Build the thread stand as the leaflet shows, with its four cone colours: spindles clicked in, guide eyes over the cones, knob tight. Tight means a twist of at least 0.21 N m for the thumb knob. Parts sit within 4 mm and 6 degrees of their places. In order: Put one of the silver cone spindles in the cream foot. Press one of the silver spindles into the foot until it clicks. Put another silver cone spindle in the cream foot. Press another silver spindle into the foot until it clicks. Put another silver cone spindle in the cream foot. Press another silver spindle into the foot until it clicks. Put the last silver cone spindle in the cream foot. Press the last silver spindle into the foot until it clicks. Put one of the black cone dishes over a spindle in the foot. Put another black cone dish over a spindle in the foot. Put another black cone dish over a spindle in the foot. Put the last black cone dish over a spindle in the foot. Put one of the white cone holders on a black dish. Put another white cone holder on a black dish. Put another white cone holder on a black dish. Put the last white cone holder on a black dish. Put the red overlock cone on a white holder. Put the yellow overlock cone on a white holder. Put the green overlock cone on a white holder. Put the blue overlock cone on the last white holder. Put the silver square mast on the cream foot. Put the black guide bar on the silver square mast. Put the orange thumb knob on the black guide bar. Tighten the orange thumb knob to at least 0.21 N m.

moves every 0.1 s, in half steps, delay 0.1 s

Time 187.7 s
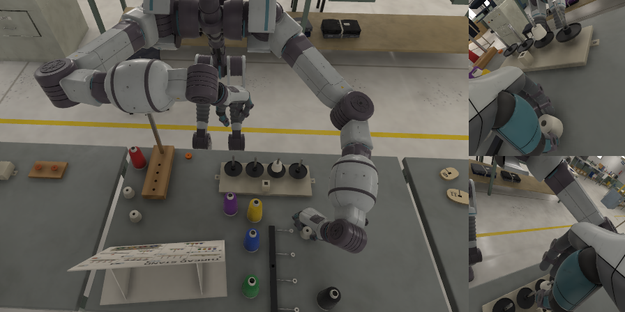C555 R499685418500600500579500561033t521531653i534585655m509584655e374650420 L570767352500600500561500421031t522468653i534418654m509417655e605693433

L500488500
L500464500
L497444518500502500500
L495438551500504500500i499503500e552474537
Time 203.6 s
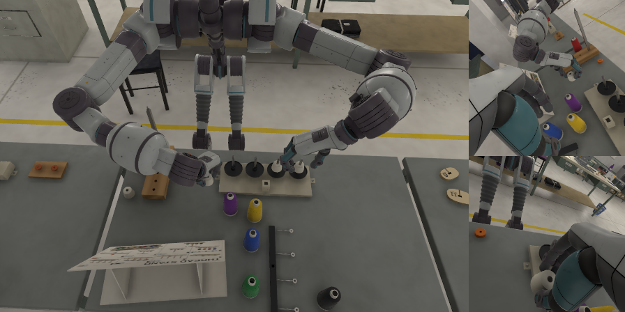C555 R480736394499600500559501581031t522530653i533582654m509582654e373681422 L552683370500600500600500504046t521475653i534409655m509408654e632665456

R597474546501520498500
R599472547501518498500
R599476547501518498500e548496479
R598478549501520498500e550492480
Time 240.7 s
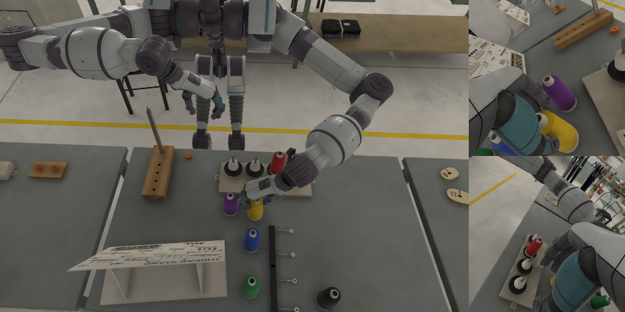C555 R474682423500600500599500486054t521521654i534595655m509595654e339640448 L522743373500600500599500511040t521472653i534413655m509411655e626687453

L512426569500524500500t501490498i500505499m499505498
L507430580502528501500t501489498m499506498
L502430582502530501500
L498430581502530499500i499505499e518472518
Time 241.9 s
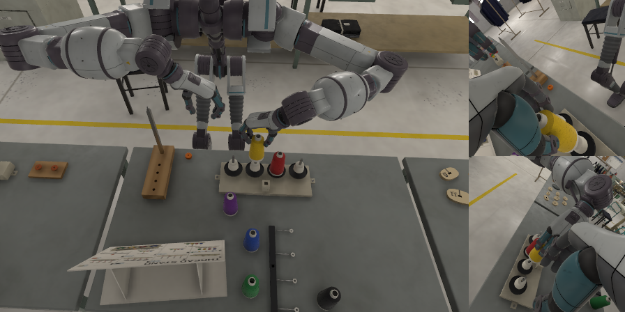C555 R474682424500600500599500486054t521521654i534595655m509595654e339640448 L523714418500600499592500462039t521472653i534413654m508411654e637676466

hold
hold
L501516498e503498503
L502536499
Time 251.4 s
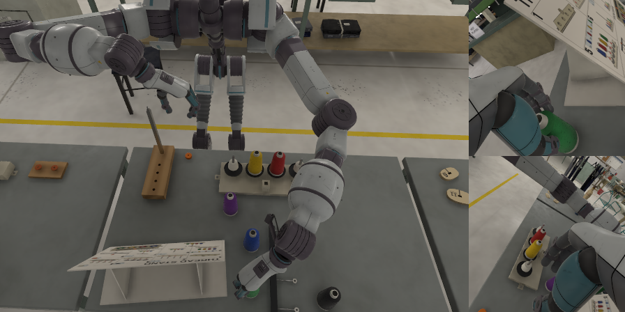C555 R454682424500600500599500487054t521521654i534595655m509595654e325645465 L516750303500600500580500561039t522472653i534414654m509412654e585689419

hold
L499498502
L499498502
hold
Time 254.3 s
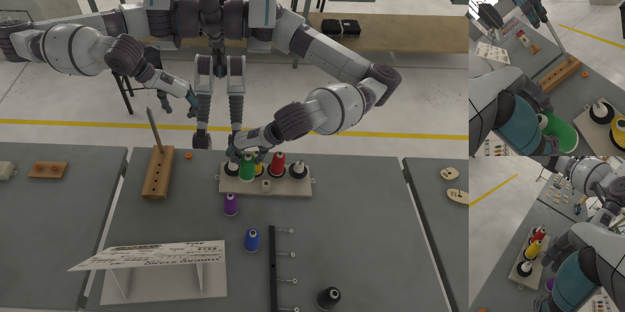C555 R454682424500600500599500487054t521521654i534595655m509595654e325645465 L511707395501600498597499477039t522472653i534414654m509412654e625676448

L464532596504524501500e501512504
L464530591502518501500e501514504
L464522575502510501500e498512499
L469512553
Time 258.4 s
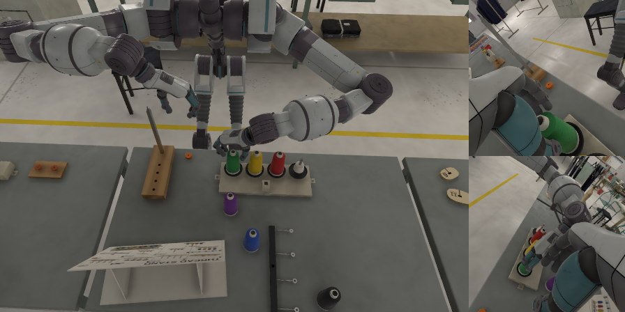C555 R454682424500600500599500487054t521521654i534595655m509595654e325645465 L500736419501600500592499462056t521480653i534404654m509404654e624687450

L494434465500504500500e482472469
L488448429500510500500e463484451
L486474404500520500500e444498437
L491494393501528498500e435504432
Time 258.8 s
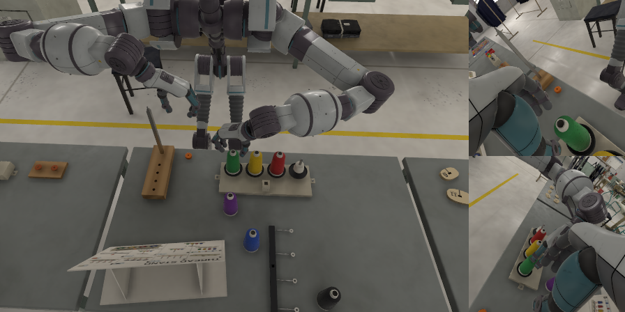C555 R454682425500600500599500487054t521521654i534595655m509595654e325645465 L499723410500600500590500457056t521480653i534404654m509404654e618683442

L502508390501532498500e434506436
L514512391500534500500e438504443
L528514396498534499500e442500451
L535516398499534498500e443498455
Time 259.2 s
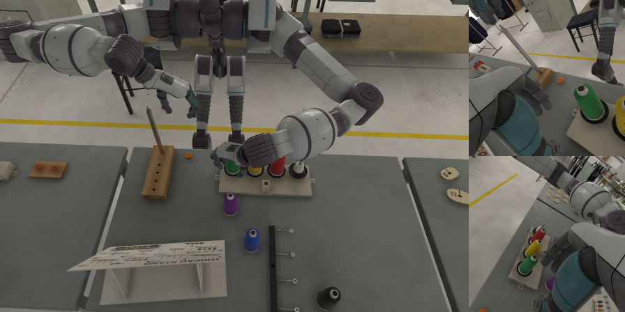C555 R454682424500600500599500487054t521521654i534595655m509595654e325645465 L500724387499600501578501437056t521480653i534404654m509404654e605685430

L540518397499534498500e441494455
L540520397499534498500e437492453
L538518397497534497500e431488454
L532516397497534497500e421482451
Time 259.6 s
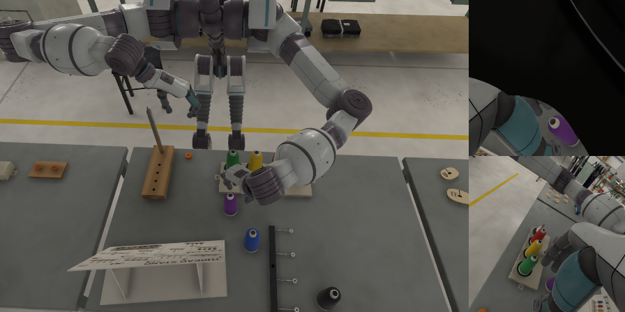C555 R454682424500600500599500487054t521521654i534595655m509595654e325645465 L508728366499600501560502420056t521480653i534404654m509404654e592683421

L523512396497526497500e415474449
L514512400497518497500e415458451
L507506414e424458460
L503506436e438472471
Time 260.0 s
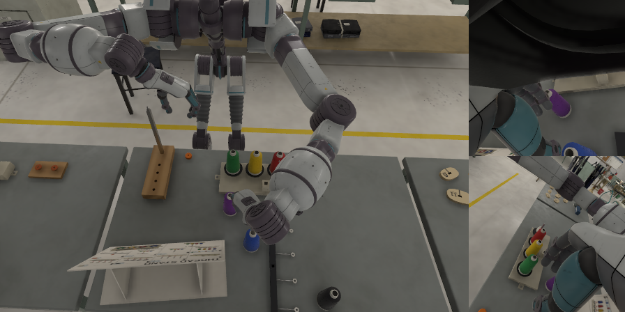C555 R454682424500600500599500487054t521521654i534595655m509595654e325645465 L512730345498600501546502411056t521480653i534404654m509404654e574677411

L502504465
L502502488497500497500
L502502499
hold
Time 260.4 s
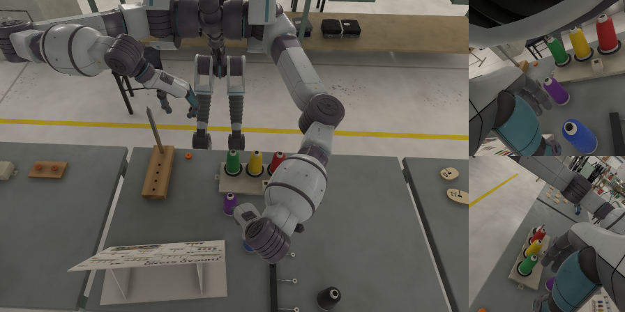C555 R454682424500600500599500487054t521521654i534595655m509595654e325645465 L512731338499600500546501411056t521480653i534404654m509404654e569675409

hold
hold
hold
L500502500
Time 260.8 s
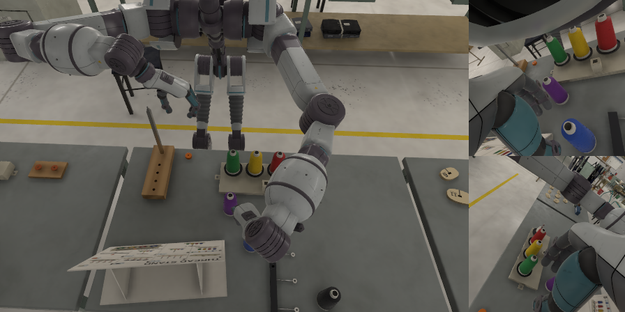C555 R454682424500600500599500487054t521521654i534595655m509595654e325645465 L513731338500600500546500411056t521480653i534404654m509404654e570675410

hold
hold
hold
L520530510
L538558520
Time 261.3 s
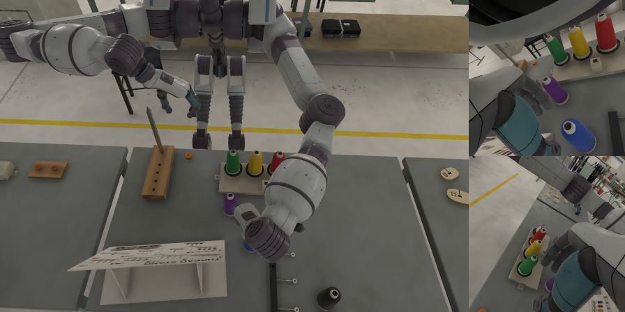C555 R454682424500600500599500487054t521521654i534595655m509595654e325645465 L514733339500600499546500411056t521480653i534404654m509404654e571676410

L534566519
L513550506
L500546500
L498544499e492514498
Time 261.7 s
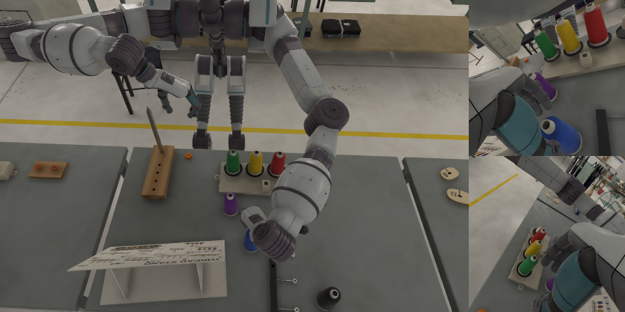C555 R455682424500600500599500487054t521521654i534595655m509595654e325645465 L518745341500600500546500411056t521480653i534404654m509404654e574683412

L498534499
L500520500
R502500501 L502510501
hold
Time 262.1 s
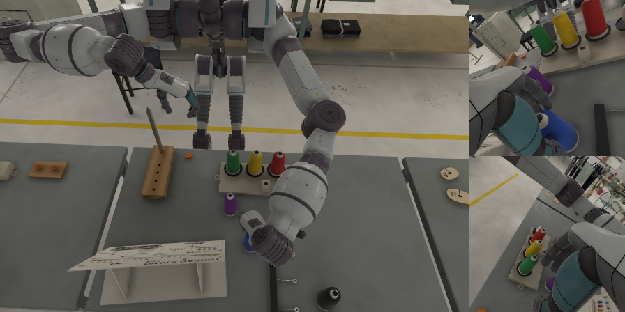C555 R454682424500600500599500487054t521521654i534595655m509595654e325645465 L518750341500600500546500411056t521480653i534404654m509404654e574684413

hold
hold
hold
hold
L500498500
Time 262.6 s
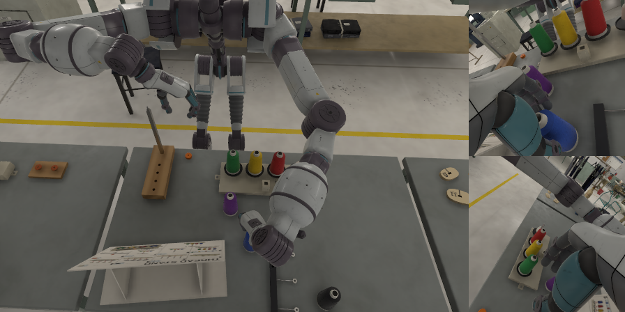C555 R454682424500600500599500487054t521521654i534595655m509595654e325645465 L518750341500600500546500411056t521480653i534404654m509404654e574684413

hold
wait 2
Lt500498500i500502500m500502500
Lt500494500i500505500m500505500
hold
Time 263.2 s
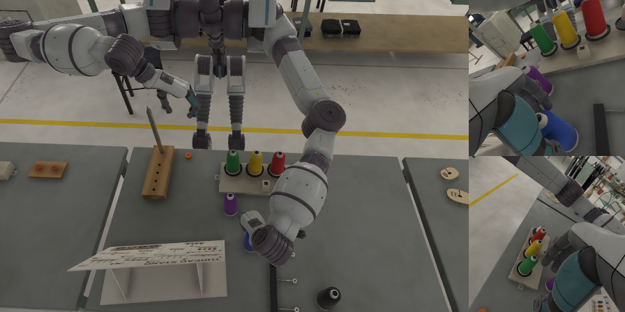C555 R454682424500600500599500487054t521521654i534595655m509595654e325645465 L518750341500600500546500411052t521478653i534406654m509406654e574684413

Lt500495500i500505500m500505500
Lt500496500i500505500m500505500
Lt500496500m500505500
Lt500501500i500504500m500499500
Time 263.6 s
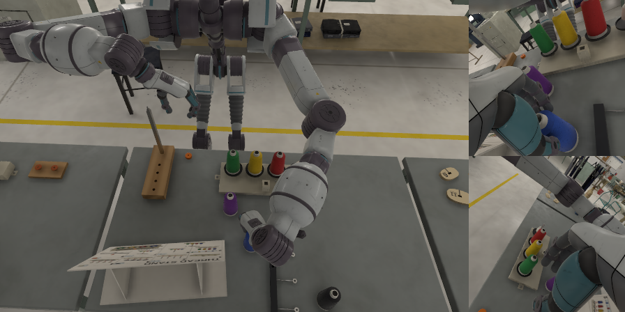C555 R454682424500600500599500487054t521521654i534595655m509595654e325645465 L518750341500600500546500411042t521473654i534412654m509411655e574684413

Li500505500
Lt500496499i500501500m500503499
Lt501490499i499501500m500506499
Lt501486498i499503499m500507499
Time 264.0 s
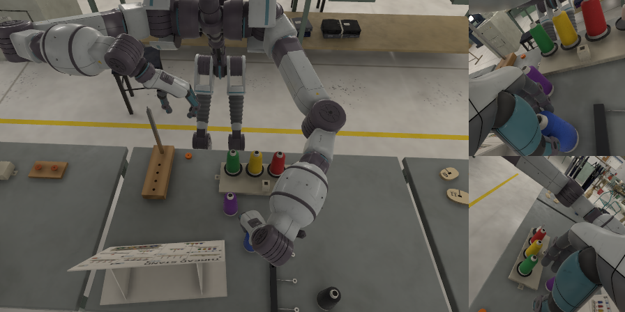C555 R454682424500600500599500487054t521521654i534595655m509595654e325645465 L518750341500600500546500411041t521473653i534413655m509412654e574684413

Li499505499
Lt500491499i500504499
hold
Lt500491498
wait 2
L503478505
L506454514501502498500
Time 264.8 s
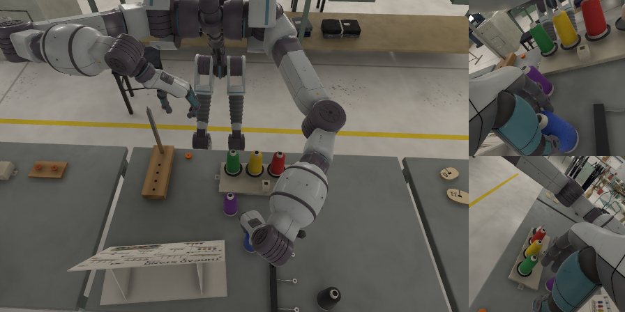C555 R454682424500600500599500487054t521521654i534595655m509595654e325645465 L518750341500600500546500411040t521472653i534413655m509412655e574684413

L518436537500506500500
L528432559502508501500t501490498i499504499m500506498e572474531
L540434575502508501500t501489498i499505499e586470539
L542436582502508501500t501487498m500507498e588456542
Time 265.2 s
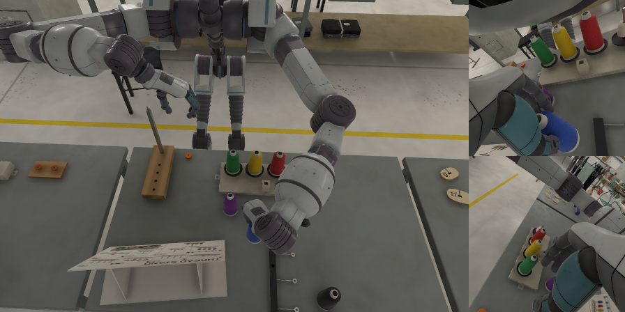C555 R454682424500600500599500487054t521521654i534595655m509595654e325645465 L522737350500600499542499409039t521472653i534413654m509412655e588679418

L545444587502508501500e588456548
L546446587502508501500e580466547
L551452587504508501500e577480555
L553454587504510501500e571484555
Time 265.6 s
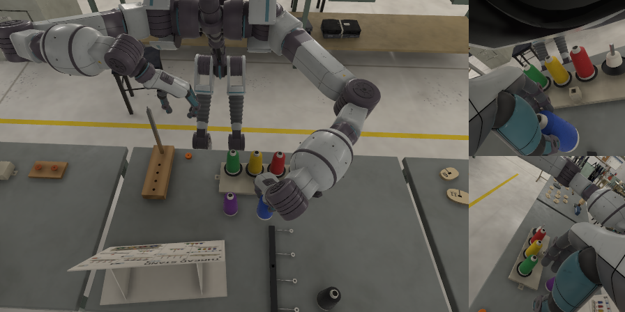C555 R454682424500600500599500487054t521521654i534595655m509595654e325645465 L532725368501600499537499407039t522472653i534413654m509412655e606671429

L557458587504510499500e568484558
L559462587504508499500e567484562
L561468588e567486569
L563470588502502501500e568486577
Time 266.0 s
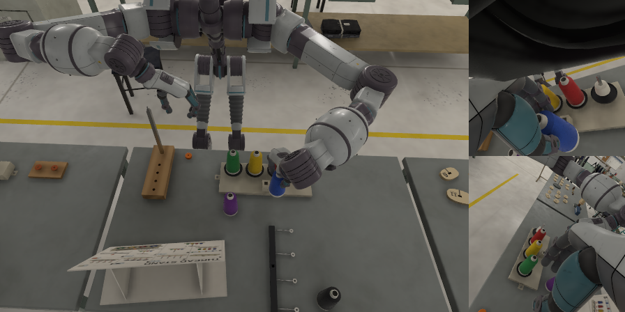C555 R454682424500600500599500487054t521521654i534595655m509595654e325645465 L543717385501600499531499405039t522472653i534413654m509412655e621668442

L565476589e567488583
L567482588e560488583
L568492586e558492589
L565502581e551496587
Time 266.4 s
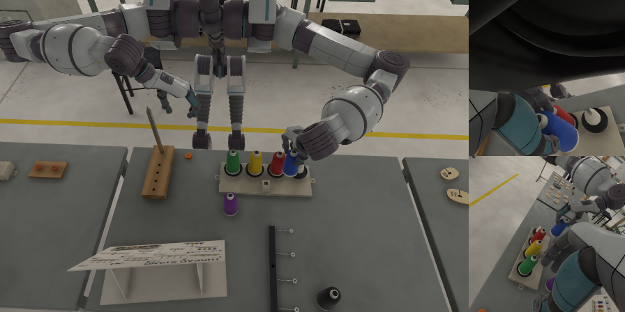C555 R454682424500600500599500487054t521521654i534595655m509595654e325645465 L557712404500600499530499405039t522472653i534413654m509412655e634665460

L555510565e538498572
L542514548e529498557
L521510525
hold
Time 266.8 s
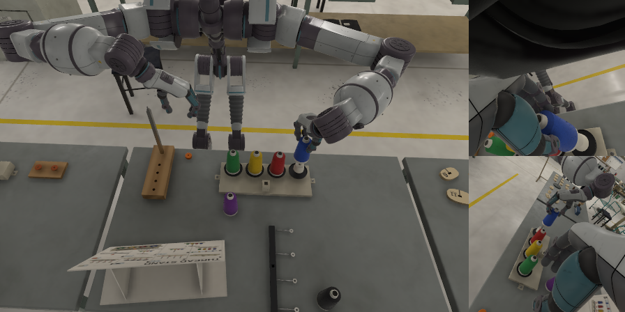C555 R454682425500600500599500487054t521521654i534595655m509595654e325646465 L567714416500600499531499405039t522472653i534413654m509412655e641665473

hold
hold
L502518501
L502536501
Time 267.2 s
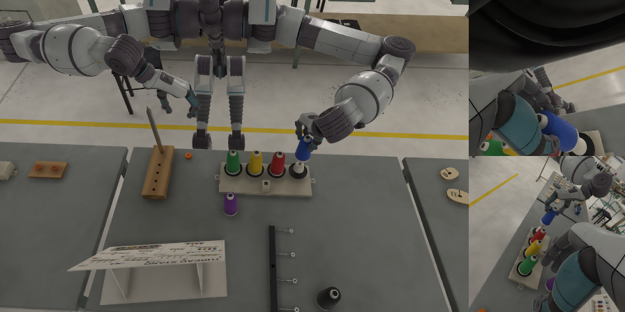C555 R454682424500600500599500487054t521521654i534595655m509595654e325645465 L567714416500600500530500405039t522472653i534413654m509412655e641665473

L500554500
L499562498
L500556500
L500544500
